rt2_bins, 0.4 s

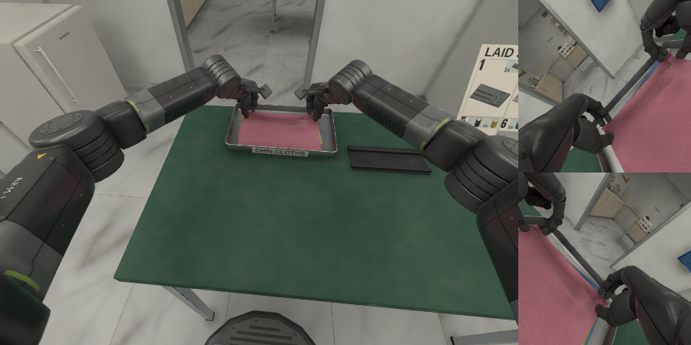R 707 -100 49, 13 0 -99, 96 26 13, 16, tips 15 31 124, 24 62 125, 6 62 125, -10 40 66, -22 39 60. L 704 103 49, 13 1 -99, -96 26 -13, 17, tips 15 -31 125, 24 -63 126, 6 -63 125, -10 -40 66, -21 -39 60. Base. Head 6 49. Camera 96 8 515, 62 6 -78, 10 -100 -1

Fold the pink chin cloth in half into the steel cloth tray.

0 128 128 144 128 131 131 212 128 128 128 128 128 128 128 128 128 128 128 128 128 128 128 128 128 143 128 130 126 209 128 128 128 128 128 128 128 128 128 128 128 128 128 128 128 128 128 128 128 128
